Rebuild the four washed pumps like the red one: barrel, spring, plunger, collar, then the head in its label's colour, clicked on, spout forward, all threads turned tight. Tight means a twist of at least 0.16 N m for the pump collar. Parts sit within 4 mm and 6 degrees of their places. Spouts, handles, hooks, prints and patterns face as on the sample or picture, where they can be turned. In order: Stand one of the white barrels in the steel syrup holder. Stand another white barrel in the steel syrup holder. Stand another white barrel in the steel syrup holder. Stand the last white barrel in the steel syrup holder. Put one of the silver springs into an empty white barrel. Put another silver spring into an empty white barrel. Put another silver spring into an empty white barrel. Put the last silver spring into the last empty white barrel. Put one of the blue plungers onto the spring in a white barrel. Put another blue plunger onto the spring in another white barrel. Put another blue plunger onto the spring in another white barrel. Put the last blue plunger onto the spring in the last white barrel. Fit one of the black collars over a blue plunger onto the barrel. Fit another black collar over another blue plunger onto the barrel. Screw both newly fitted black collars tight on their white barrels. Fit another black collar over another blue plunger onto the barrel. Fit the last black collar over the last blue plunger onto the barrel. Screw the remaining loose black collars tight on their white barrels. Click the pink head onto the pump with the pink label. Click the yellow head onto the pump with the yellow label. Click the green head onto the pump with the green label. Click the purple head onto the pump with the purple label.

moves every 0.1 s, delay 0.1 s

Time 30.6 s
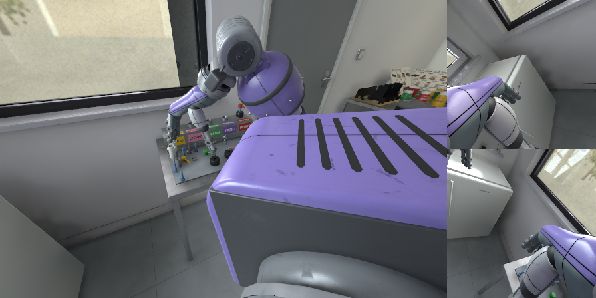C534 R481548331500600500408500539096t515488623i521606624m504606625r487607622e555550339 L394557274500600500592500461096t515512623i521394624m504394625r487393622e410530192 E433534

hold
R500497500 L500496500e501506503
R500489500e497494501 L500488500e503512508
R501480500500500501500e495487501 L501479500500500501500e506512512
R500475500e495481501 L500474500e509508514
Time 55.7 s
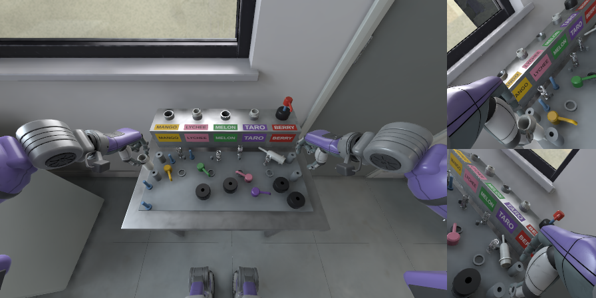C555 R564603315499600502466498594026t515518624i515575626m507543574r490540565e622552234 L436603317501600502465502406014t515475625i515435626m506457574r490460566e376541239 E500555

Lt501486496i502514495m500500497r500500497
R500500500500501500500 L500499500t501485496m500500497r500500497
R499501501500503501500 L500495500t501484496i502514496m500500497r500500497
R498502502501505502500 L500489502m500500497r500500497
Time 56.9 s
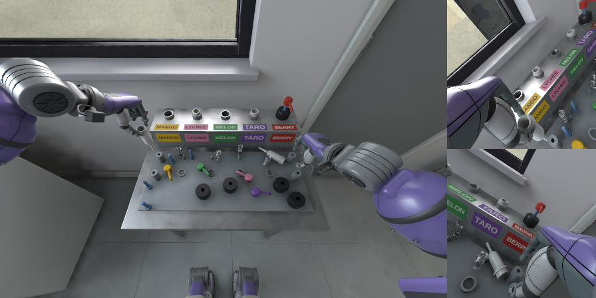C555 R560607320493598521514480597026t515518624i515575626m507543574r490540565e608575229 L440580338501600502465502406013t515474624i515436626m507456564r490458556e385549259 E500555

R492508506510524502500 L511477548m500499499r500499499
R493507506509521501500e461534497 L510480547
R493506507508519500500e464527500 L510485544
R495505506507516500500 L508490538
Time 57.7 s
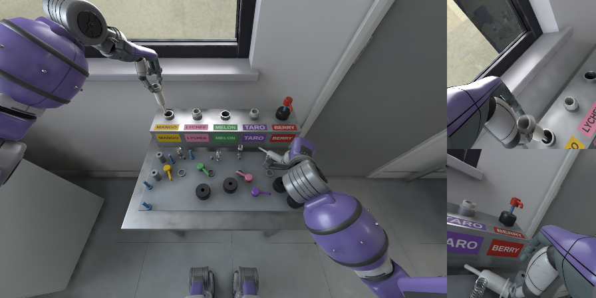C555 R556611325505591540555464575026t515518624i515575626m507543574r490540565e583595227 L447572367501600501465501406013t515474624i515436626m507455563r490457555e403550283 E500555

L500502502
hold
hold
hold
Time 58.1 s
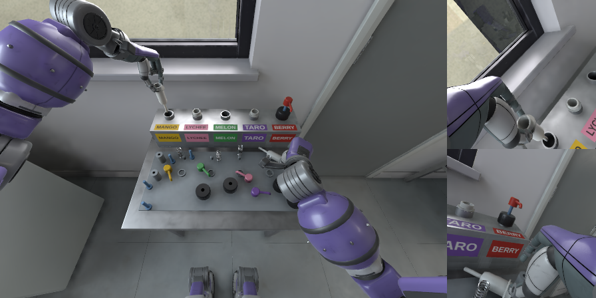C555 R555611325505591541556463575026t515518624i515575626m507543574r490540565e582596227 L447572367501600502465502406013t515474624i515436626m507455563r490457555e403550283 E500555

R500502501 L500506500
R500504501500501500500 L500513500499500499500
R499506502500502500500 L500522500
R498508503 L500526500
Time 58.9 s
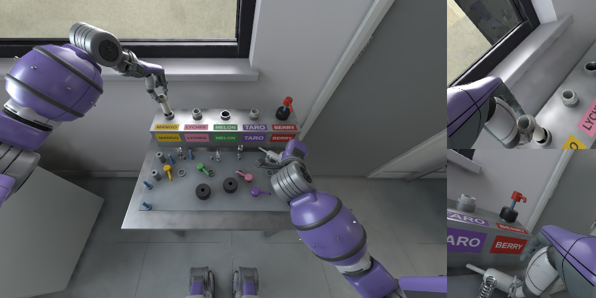C555 R554618328507591541558463573026t515518624i515575626m507543574r490540565e578597228 L447584367501600501465501406013t515474624i515436626m507455563r490457555e404556280 E500555

R500516503e499501500 L500521500
R500515502e501500500 L500530500
R501512502 L500529500
R500509501 L500520500
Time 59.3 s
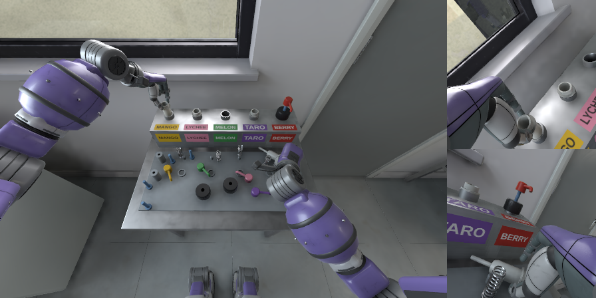C555 R554624329507591541559463572026t515518624i515575626m507543574r490540565e578598228 L447594367501600501465501406013t515474624i515436626m507455563r490457555e404560279 E500555

R500506500 L500513500
R500504500 L500509499
L500505500
hold
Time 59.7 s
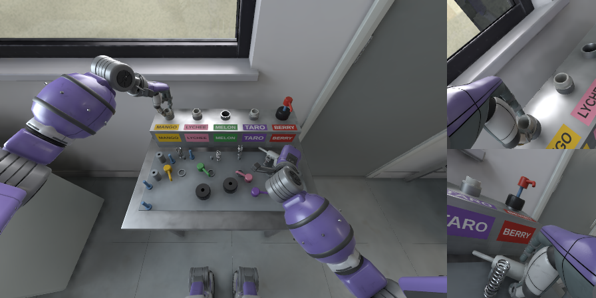C555 R554626329507591541559463572026t515518624i515575626m507543574r490540565e578598228 L447599367501600501465501406013t515474624i515436626m507455563r490457555e405561278 E500555

hold
hold
Rt500505500i500494500 Lt501493498i501507498
Lt501500500i500501500
Ri500494500 Lt500501500i500499500
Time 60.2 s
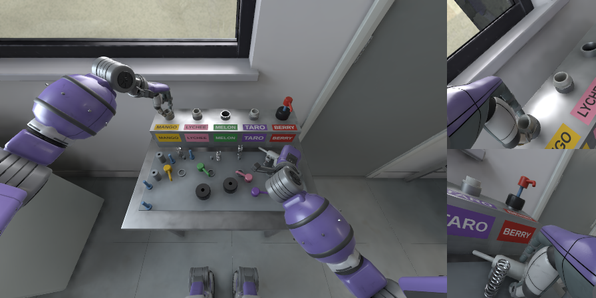C555 R554626329507591540559463572019t515522624i515571626m507543574r490540565e577598228 L447599367501600501465501406015t515475624i515435626m507455563r490457555e405561278 E500555

Rt500504500i500494500 Lt500501500i500499500
Ri500494500 Lt500502500i500498500
Rt500504500i500494500 Lt500503500i500497500
Rt500504500i500498500 Lt500505500i500493499m500501504r500502504
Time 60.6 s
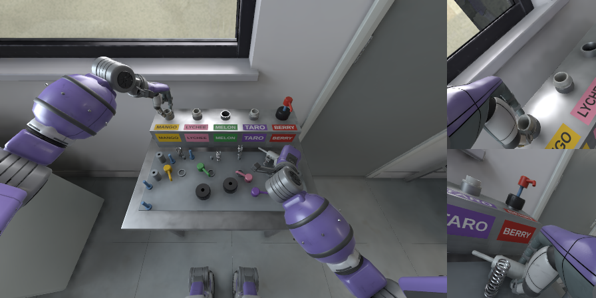C555 R554626329507591541559463572014t515525624i515566626m507543574r490540565e578598228 L447599367501600501465501406018t515477624i515433626m507455563r490457555e405561278 E500555

Rt501500500i500497499 Lt500503500m500501506r500503506
Rt501506499i502490498 Lt501500500i500497500m500500506r500502508
Rt501512497i503484496m500500497r500500497 Lt500499500m499500506
Rt501518495i503481494 Lm499500505r500500504
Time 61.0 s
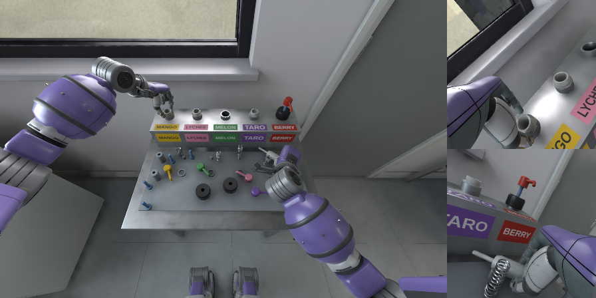C555 R555626329507591541559463572013t516526624i516564626m507543573r490540565e578598228 L447599367501600501465501406022t515479624i515428625m507456570r490459563e405561278 E500555

Rm500500497r500500497 Lm500501504
R499499500t501518495i503481494m500500497r500500497 L500498500m500500502
R500495500m500500497 L500495500r500500501
R500488500499499499500m500500497r500501497 L500489500
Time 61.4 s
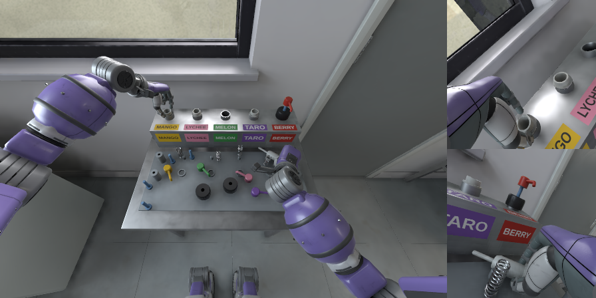C555 R554625329507591541559463572012t515527624i516564626m507543569r490541561e577598228 L447598367501600501465501406022t515479624i515427626m506457574r490460566e405561278 E500555

R499480501498498498500 L500483500e496491503
R498473502494494494500m500500497r500501497 L500482500
R495470504489489490500 L500488500m500500501
R492469507486485486500m500500497r500501498e510490536 L500494500
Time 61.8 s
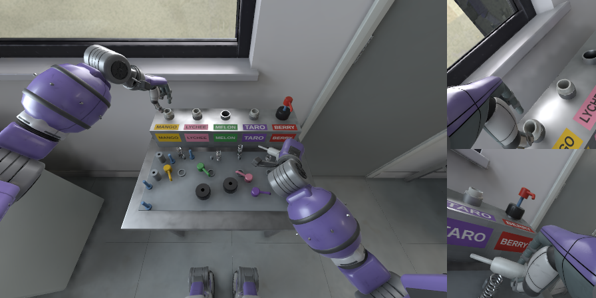C555 R554616330511593534549465580012t515526624i516563626m507544565r490542557e580597234 L447592367501600501465501406022t515479624i515427626m506457574r490460566e403558279 E500555

R490470508485483482500e508488542 L500497500
R489472508485482480500
R487475508487482479500m500501499r500501499
R486476509489481477500
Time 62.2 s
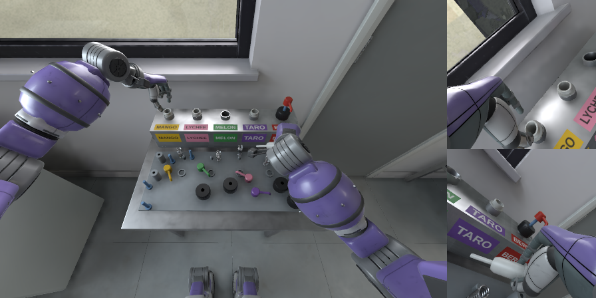C555 R550604332531593520519474595012t515526624i516563626m507544563r490543556e581592251 L447592367501600501465501406022t515479624i515427626m506457574r490460566e403558279 E500555

R485478509491482477500
R484480509493482476500
R484481509495482476500
R483482508497482476500t503518495m500501500
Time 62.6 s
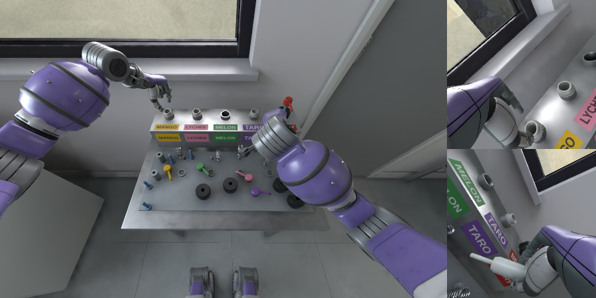C555 R544595336556580522486483598012t515526624i516563626m507544563r490543556e579587264 L447592367501600501465501406022t515479624i515427626m506457574r490460566e403558279 E500555

R482482509499481476500
R481483509501481475500e500485521
R481483510503481475500
R479482512506482476500
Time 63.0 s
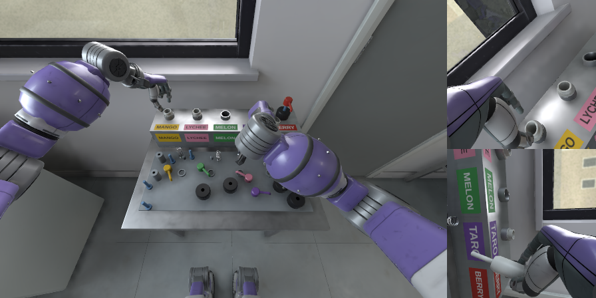C555 R537587341573556539456493590013t516526624i516563626m507545563r490543556e579581272 L447592367501600501465501406022t515479624i515427626m506457574r490460566e403558279 E500555

R476482514508482477500
R472481517507485482500
R465479523504490490500
R460481527502496496500
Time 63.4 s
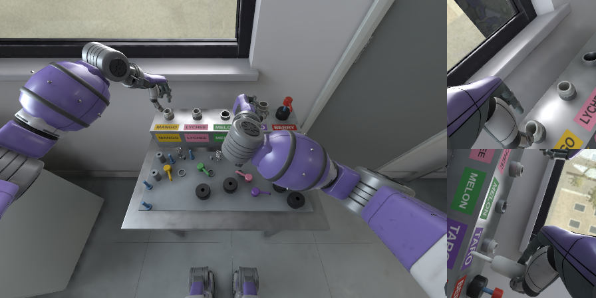C555 R526578349574533559438500579013t516526624i516563626m507545563r490543556e574577280 L447592367501600501465501406022t515479624i515427626m506457574r490460566e403558279 E500555

R457485530e457489526
R459493528e459489521
R462500526
R470508520
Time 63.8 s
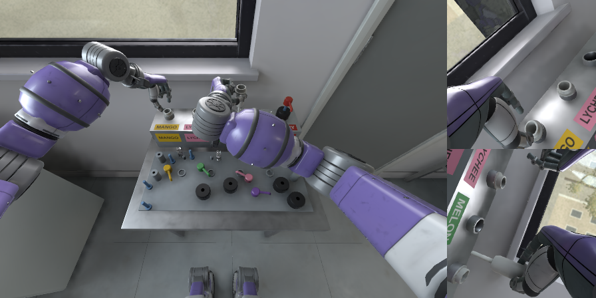C555 R507575361574531559438500578013t516526624i516563626m507545563r490543556e556573288 L447591367501600501465501406022t515479624i515427626m506457574r490460566e403558279 E500555

R478511515
R485510510
R491507506
R496504503
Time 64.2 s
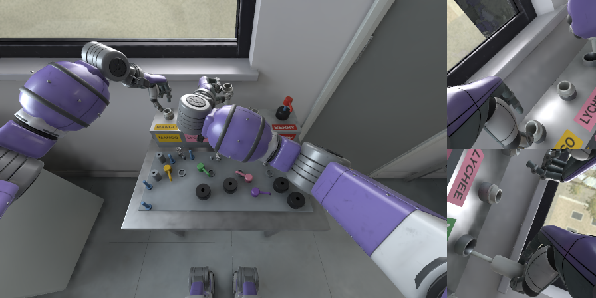C555 R502578365574531559438500578013t516526624i516563626m507545563r490543556e549572289 L447591367501600501465501406022t515479624i515427626m506457574r490460566e403558279 E500555

hold
hold
hold
R500506501
R500513501500500501500
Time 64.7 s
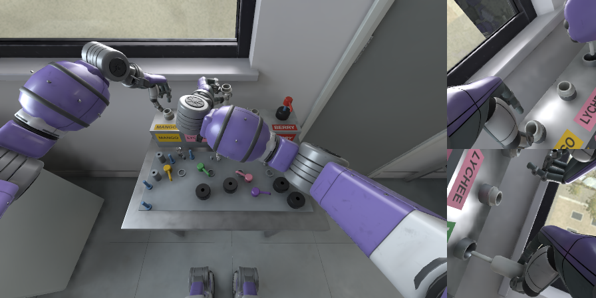C555 R502579366574531560437499578013t516526624i516563626m507545563r490543556e549572289 L447591367501600501465501406022t515479624i515427626m506457574r490460566e403558279 E500555

R500521501
R500525500
R500521500
R500516500
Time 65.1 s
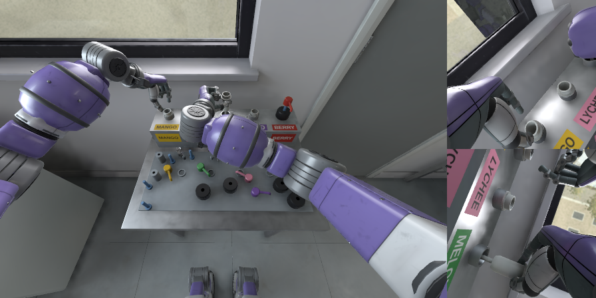C555 R502588366574532559437499578013t516526624i516563626m507545563r490543556e548576287 L447592367501600501465501406022t515479624i515427626m506457574r490460566e403558279 E500555

R500512500
R500513500e501501499
R500517500
R500522500
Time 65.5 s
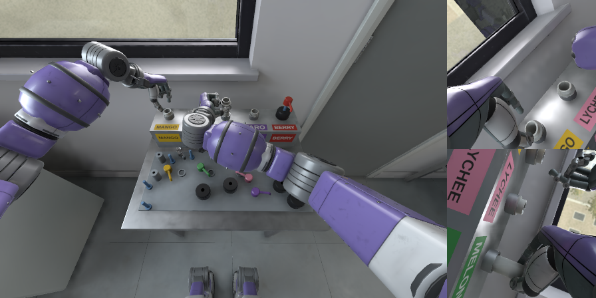C555 R502594366574532560437499578013t516526624i516563626m507545563r490543556e548577286 L447591367501600501465501406022t515479624i515427626m506457574r490460566e403558279 E500555

R500521499
R500515499
R500509500
R500507500
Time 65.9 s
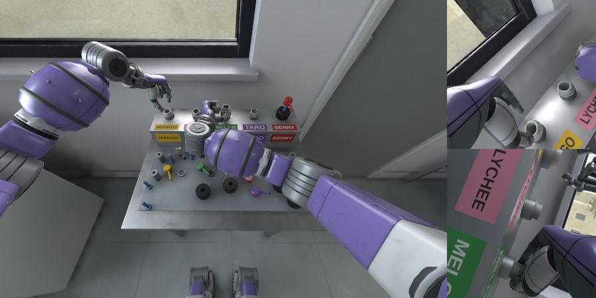C555 R502600366574532560437499578013t516526624i516563626m507545563r490543556e547578284 L447591367501600501465501406022t515479624i515427626m506457574r490460566e403557279 E500555

hold
hold
hold
R500501500t501509498i500491497
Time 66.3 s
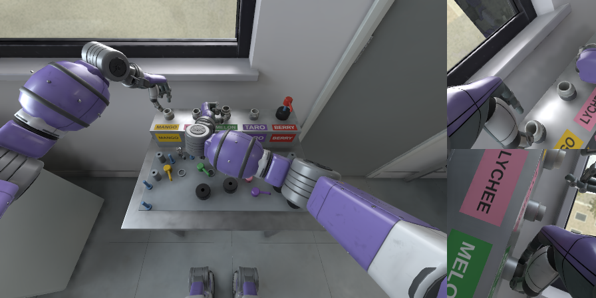C555 R502601366574532560437499578013t516526624i516563626m507545563r490543556e547579284 L447591367501600501465501406022t515479624i515427626m506457574r490460566e403558279 E500555

R500503500t499500500i500499500
R500504500t500499500i500501500
R500504500t501499500i501501500
R500504500500500500500t502498500i501502500
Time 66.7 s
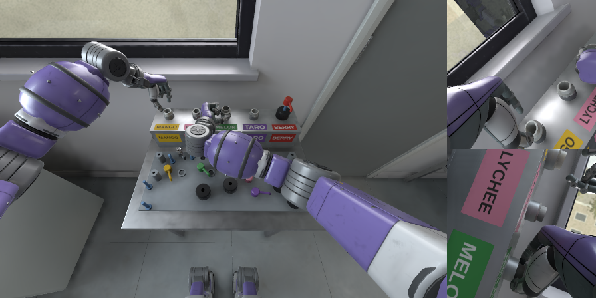C555 R502602366574532560437499578016t515524624i516565626m507545563r490543556e547579284 L447591367501600501465501406022t515479624i515427626m506457574r490460566e403558279 E500555

R500503500t502497500i501503500
R499501500t501492500i500511500m500499504r500498504
R499499499t500488500i500516499m500498507r500497506
R497494498i500513498m500498507r500497507
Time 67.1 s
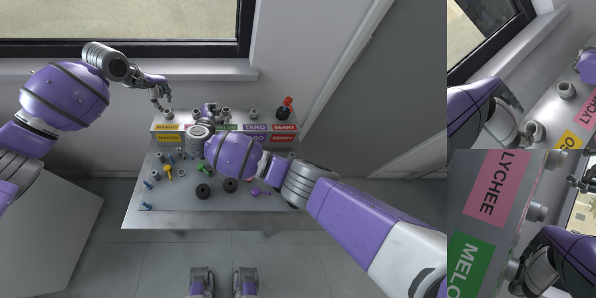C555 R501602366574532560437499578028t516516625i516576626m507544567r490541559e547579284 L447592367501600501465501406022t515479624i515427626m506457574r490460566e403558279 E500555

R496489497t499497500i499503499m499500506r500499506
R494486496t500503500i500497500m499500504
R494484495t500504500i500496501m500500503r500500502
R494486495r500500501
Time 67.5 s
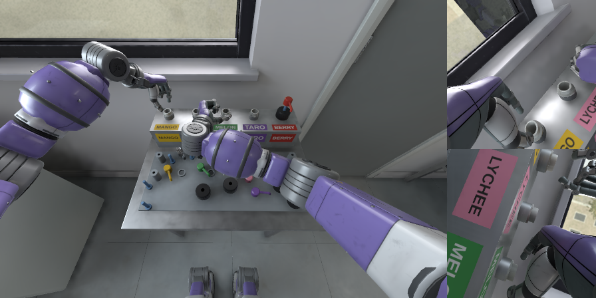C555 R499596364574532560437499578030t515515624i515578625m506543573r490540565e546578284 L447591367501600501465501406022t515479624i515427626m506457574r490460566e403557279 E500555

R496489496
R498493498r500500501
R499495499
hold
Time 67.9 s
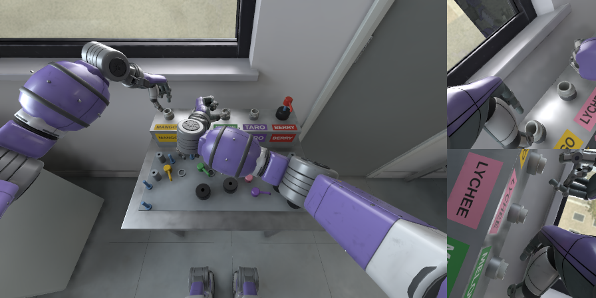C555 R498593363574532560437499578029t515516625i515577626m507543574r490540566e546578285 L447591367501600501465501406022t515479624i515427626m506457574r490460566e403557279 E500555

hold
hold
R503500498499500501500t500505500i500495500 L503501498t500499500i500503500
R507499495498500503500 L507501495t501494500i501507499m500500499r500500499
R513499490496501506500t500505500i500495500e517502498 L513503490500502500500t500499500i500502500m500499500r500501500
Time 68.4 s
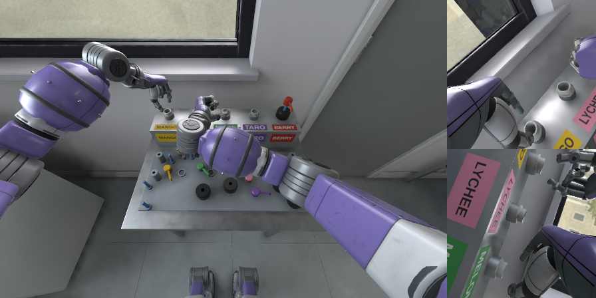C555 R499593362573534559437499578024t515519625i515574626m507543574r490540566e547578284 L448592366502600501465501406019t515477624i515430625m506457574r490460566e404558279 E500555

R519498485493501509500t499500500i500499500 L519504486500503500500t500499500
R527499479489502514500t500505499i500494499r500500499 L527506481500505500500m500500501r500500501
R533500475486503518500t500502500i500498500r501500500 L534507477501506500500
R538500472483504523500t500503500i500497500 L539509472501508500500
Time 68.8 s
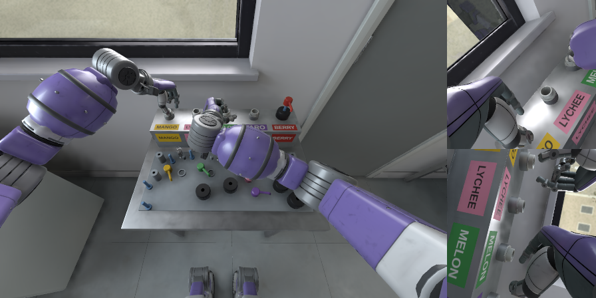C555 R509593354566555552439498580018t515523624i516569625m507543574r490540566e559581281 L459594359501600502459502409018t515476624i515430626m506456575r490460566e404561277 E500555

R540502472482504526500t500507499i500493499m500500498r500500498 L542510470500509500500
R540504472481504527500t499500500i500501500m500500501r499500500e542507475 L542510470500510500500
R540508473481504527500t500498500e543505472 L543511470500510500500
R540511473482504528500r500500501 L542513470500510500500
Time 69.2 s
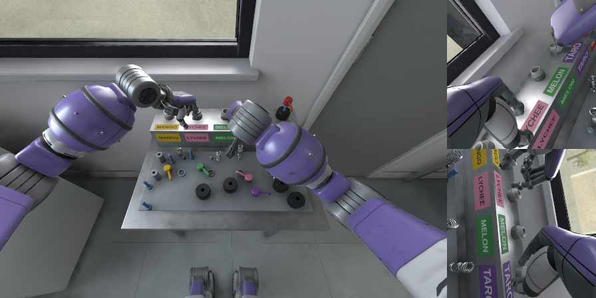C555 R526597340537589527445497583017t515524624i516569625m507543574r490540566e576584270 L478599345501600502446503416018t515476624i515430626m506457575r490460567e407566276 E500555

R540514473482504528500 L542513470500509500500
R536516475485503524500 L536513474500507500500
R531517478488502520500 L532514477500506499500
R523516483491502515500 L524513483500505499500
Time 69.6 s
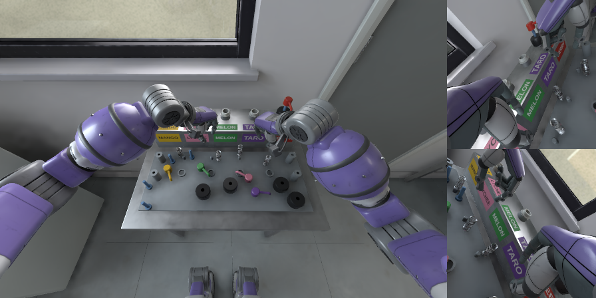C555 R537603330509599510449496586018t515523624i516570625m507543575r490540566e591585254 L491603336502600502438503421018t515476624i515430626m506457575r490460567e413572276 E500555

R517513488494502510500 L517511487500503500500
R511510493496501506500 L510508493500502500500
R506506496498500503500 L505506497
R502503498 L502504499
